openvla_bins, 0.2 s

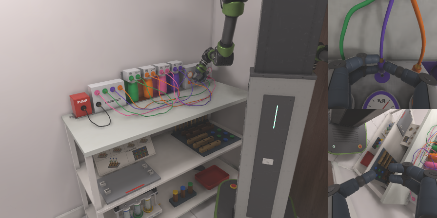R 690 -110 1289, -61 70 38, -78 -61 -13, 22, tips 0 -20 129, 12 19 131, -12 19 130. L 272 -209 1795, -6 82 57, -89 22 -41, 6, tips 0 10 127, 12 -13 131, -12 -13 131. Base. Camera 591, -4 -92 -40

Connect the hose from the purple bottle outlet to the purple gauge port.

128 128 128 128 128 128 44 128 128 128 128 128 128 128 128 128 125 126 133 128 128 128 0 128 128 128 128 128 128 128 128 128 128 128 128
